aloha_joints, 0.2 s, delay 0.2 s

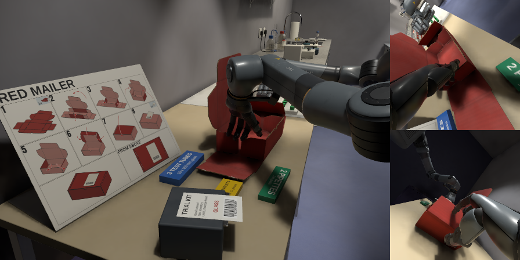R joints 24 39 -5 70 124 -89 -85, 554 -215 81, 5 74 -67, 4 67 74, 34, tips 17 12 124, 27 80 125, 6 44 75, -13 40 67. L joints 44 49 -48 105 70 -69 -37, 570 116 65, 19 23 -95, -7 97 22, 0, tips 66 -95 80, 27 -81 105, 6 -85 111, -16 -79 106. Torso joints 688. Base. Camera 354 868 404, 39 -85 -36, -91 -41 -1
[0.767, 0.862, -0.846, 1.832, 1.223, -1.209, -0.643, 0.00, 0.066, -0.095, 0.080, 0.027, -0.081, 0.105, 0.006, -0.085, 0.111, -0.016, -0.079, 0.106, 0.420, 0.688, -0.089, 1.223, 2.168, -1.546, -1.489, 0.35, 0.017, 0.012, 0.124, 0.027, 0.080, 0.125, 0.006, 0.044, 0.075, -0.013, 0.040, 0.067, 0.688, 0.000, 0.000, 0.000]

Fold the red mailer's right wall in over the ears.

[0.776, 0.847, -0.869, 1.806, 1.202, -1.221, -0.633, 0.00, 0.066, -0.095, 0.080, 0.027, -0.082, 0.105, 0.006, -0.086, 0.112, -0.016, -0.079, 0.106, 0.419, 0.665, -0.148, 1.335, 2.092, -1.441, -1.412, 0.34, 0.017, 0.013, 0.124, 0.027, 0.079, 0.125, 0.006, 0.044, 0.074, -0.013, 0.040, 0.066, 0.688, 0.000, 0.000, 0.000]
